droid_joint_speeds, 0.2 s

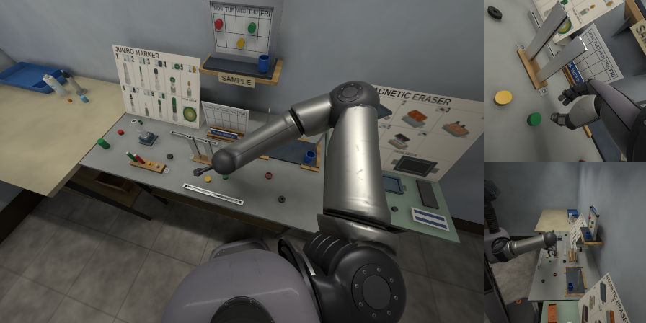R joints 110 27 55 125 -128 -71 117, 437 -16 871, 0 0 -100, 99 -14 0, 25, tips 12 21 105, 20 58 105, 5 58 105, -8 34 55. Torso joints 752. Base. Head -12 59. Camera 118 -15 1409, 50 -10 -86, -20 -98 0

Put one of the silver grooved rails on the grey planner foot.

[-0.30, -0.77, 0.40, -0.07, 0.52, -0.90, 1.09, 0.69, 0.000, 0.000, 0.000, 0.000, 0.000, 0.000, 0.000, 0.000, 0.000, 0.000, 0.000, 0.000, 0.001, 0.000, 0.000, 0.00, 0.00, 0.00]
